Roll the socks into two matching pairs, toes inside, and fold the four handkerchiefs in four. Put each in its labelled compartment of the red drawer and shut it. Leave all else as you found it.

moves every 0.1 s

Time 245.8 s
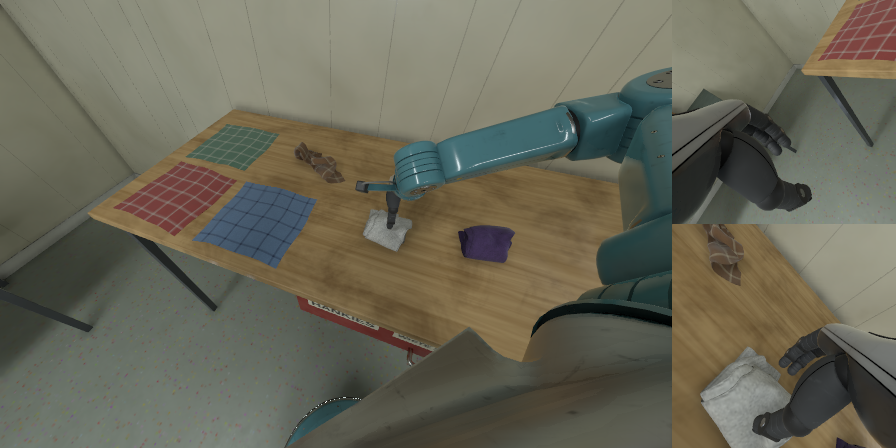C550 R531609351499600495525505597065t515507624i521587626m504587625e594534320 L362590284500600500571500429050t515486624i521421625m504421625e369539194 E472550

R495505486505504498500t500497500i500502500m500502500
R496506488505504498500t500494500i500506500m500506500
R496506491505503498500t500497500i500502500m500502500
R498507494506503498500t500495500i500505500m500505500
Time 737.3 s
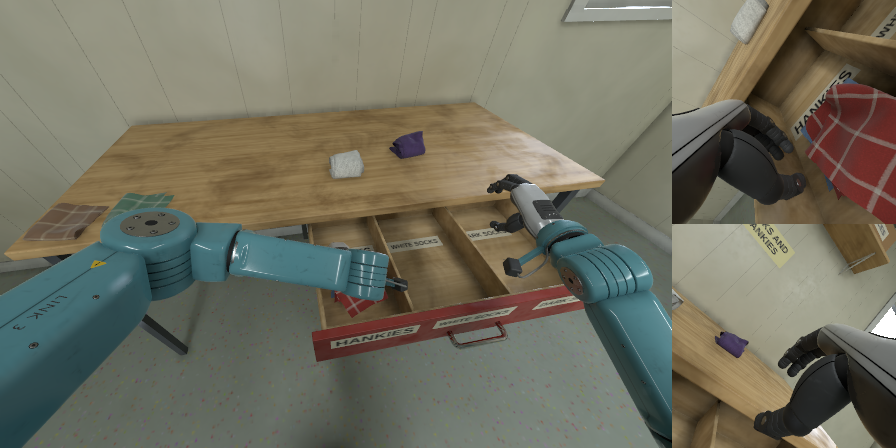C545 R584586351501570571500429570059t515510624i521584625m504584625e603599236 L496624332478597506520510403026t516472623i521432624m504430624e440560300 E500545

L500525500501499502500
L500524500
L500522499
L500515500
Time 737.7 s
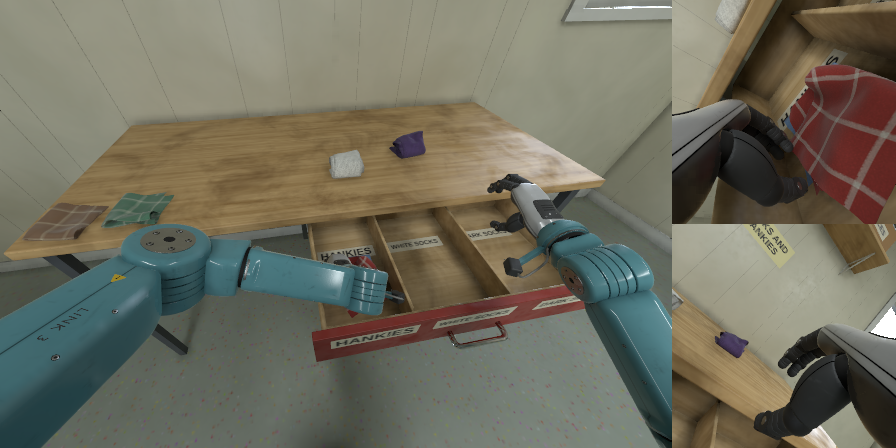C545 R584586351501570571500429570059t515510624i521584625m504584625e603599236 L496634332477597506521511403035t515478624i521429626m504428626e442566298 E500545

L500509500
L500506500
L500506500
L500506500
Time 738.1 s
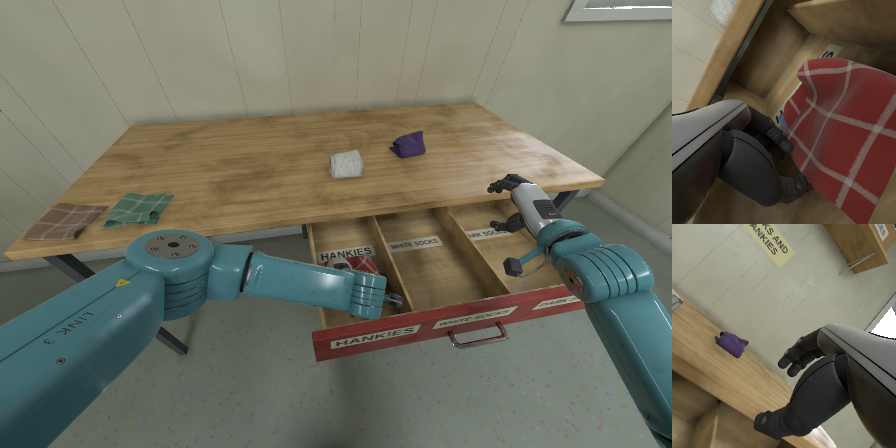C545 R584586351501570571500429570059t515510624i521584625m504584625e603599236 L496637332477597506521511403035t515478624i521429626m504428626e443568297 E500545

L500506500
L500506500
L500507500
Lt502501501
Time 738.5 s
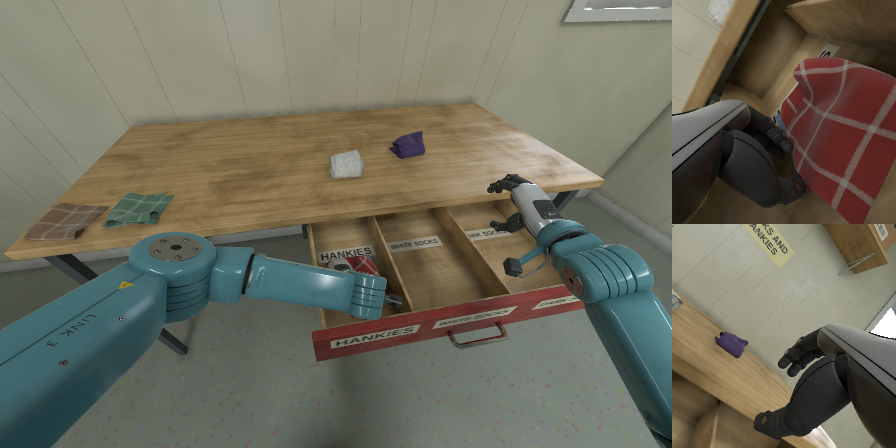C545 R584586351501570571500429570059t515510624i521584625m504584625e603599236 L496638332478597506520511403034t513478624i521429626m504428626e443569297 E500545

Lt503501501
Lt504501501
hold
Lt505501501
hold
Lt506502501i501499500
hold
Lt507502501
L498505500
L498504500500499500500
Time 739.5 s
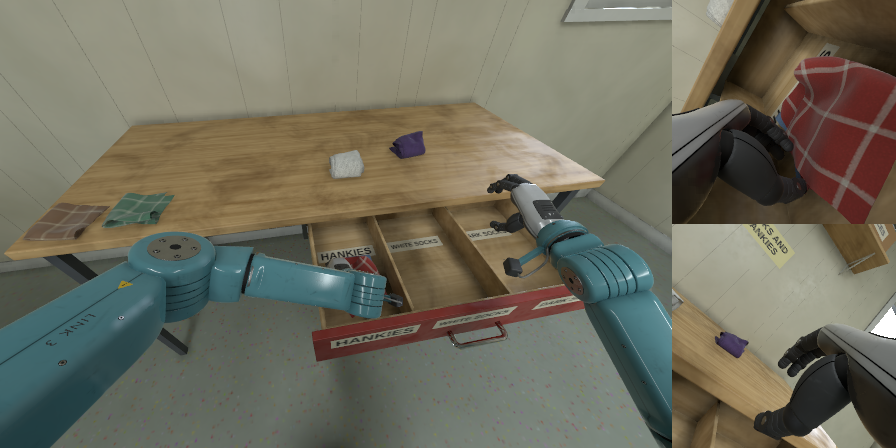C545 R584586351501570571500429570059t515510624i521584625m504584625e603599236 L496638332477597505520510403035t514478625i522428626m504428626e443569297 E500545

L499503500499499500500t507502500
L499503500499500500500t507504500i499498500m500498500
L500502501t506505500
L500502502500501500500t505506500m500498500
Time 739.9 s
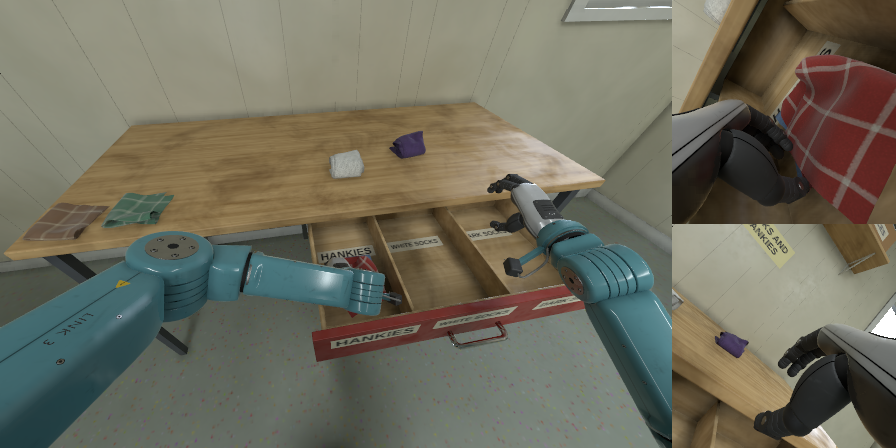C545 R584586351501570571500429570059t515510624i521584625m504584625e603599236 L496637332478597504521508403038t517479624i521426626m504427626e443568297 E500545

L500502502t504506500i500498500m500497500
L499502502500501500500t503506500i500497500
L500502503t502507501i500496500m500497500
L500502503499501500500t501507501m500497500
